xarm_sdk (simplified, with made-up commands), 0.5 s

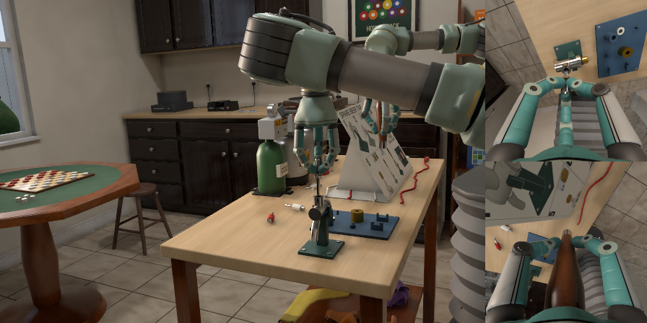R 537 -267 213, 0 0 -100, -99 -16 0, 20, tips 0 -17 145, 16 9 145, -16 9 145. L 481 112 193, 0 1 -100, 53 -85 0, 4, tips 0 9 146, 9 -5 146, -9 -5 146. Base. Camera -65 847 411, 71 -67 -21, -70 -71 -7
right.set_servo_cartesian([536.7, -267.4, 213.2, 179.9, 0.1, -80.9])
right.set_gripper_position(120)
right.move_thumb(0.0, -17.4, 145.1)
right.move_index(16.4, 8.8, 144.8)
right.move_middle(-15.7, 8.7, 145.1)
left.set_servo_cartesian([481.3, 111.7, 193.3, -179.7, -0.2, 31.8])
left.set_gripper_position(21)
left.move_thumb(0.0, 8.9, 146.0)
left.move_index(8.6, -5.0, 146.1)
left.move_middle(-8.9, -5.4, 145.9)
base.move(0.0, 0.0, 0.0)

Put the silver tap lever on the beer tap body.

right.set_servo_cartesian([536.6, -267.1, 213.5, 180.0, 0.1, -80.9])
right.set_gripper_position(31)
right.move_thumb(1.0, -9.9, 141.5)
right.move_index(1.4, -0.4, 135.8)
right.move_middle(-6.4, 6.3, 141.6)
left.set_servo_cartesian([481.5, 112.7, 178.0, -179.7, -0.2, 31.8])
left.set_gripper_position(5)
left.move_thumb(0.0, -4.3, 138.7)
left.move_index(-8.8, 5.6, 133.9)
left.move_middle(8.9, 4.5, 133.9)
base.move(-0.1, 0.3, 0.0)
